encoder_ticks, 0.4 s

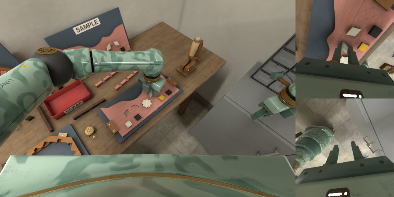R joints 86 90 -108 121 100 -82 39, 302 -432 113, -1 0 -100, 30 -95 -1, 38. L joints 74 5 -99 73 100 -88 64, 447 -16 43, 0 0 -100, -57 -82 0, 20. Torso joints 425. Base. Head 0 60. Camera 105 0 585, 50 0 -87, 0 -100 0
3024,3074,825,3423,3191,1117,2490,38,2889,2100,917,2881,3181,1042,2775,20,425,0,0,2048,2048,2733

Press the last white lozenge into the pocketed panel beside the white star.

3024,3073,825,3422,3192,1117,2490,39,2880,2099,916,2872,3171,1051,2768,0,425,0,0,2048,2048,2733
